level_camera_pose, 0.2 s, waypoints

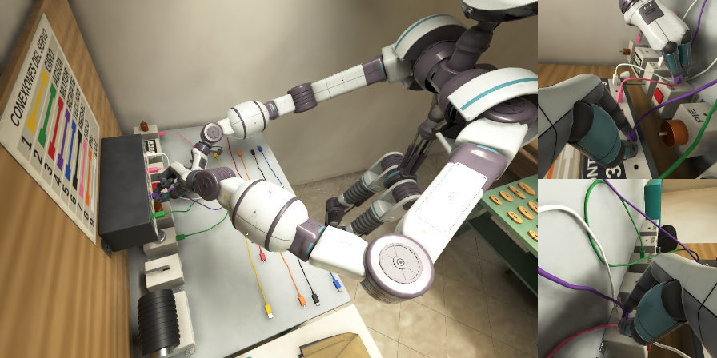R -248 820 601, -73 62 -28, 33 -4 -94, 0, tips 21 45 153, 24 76 155, 8 54 89. L -254 668 461, -73 63 -25, 35 5 -93, 1, tips 22 -42 153, 24 -72 155, 9 -56 79. Base. Camera 869, 11 76 64, 99 -14 0
R438705400427562472533496406000t500500500i500500500m500500500 L436667365427563475535505407001t500500500i500500500m500500500 B500500500

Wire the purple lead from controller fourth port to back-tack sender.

R438706400427562472533496406001t502516495i503483495m500500496 L435668365427563475535505407000t502477492i504524491m500500501
